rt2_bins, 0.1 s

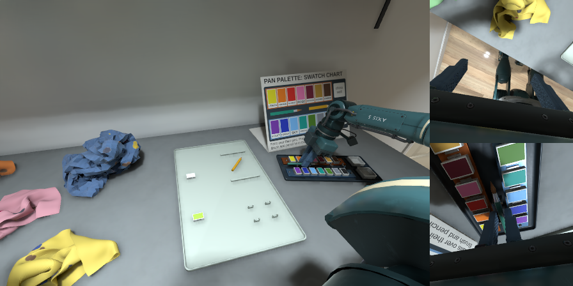R 374 -572 34, 13 22 -97, -85 52 1, 13. L 283 210 283, 0 0 -100, 0 -100 0, 110. Base. Head -30 36. Camera 105 -44 479, 70 -40 -59, -50 -87 0

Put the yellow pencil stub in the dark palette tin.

0 128 128 128 128 128 128 230 128 128 128 128 128 128 0 128 128 128 128 128
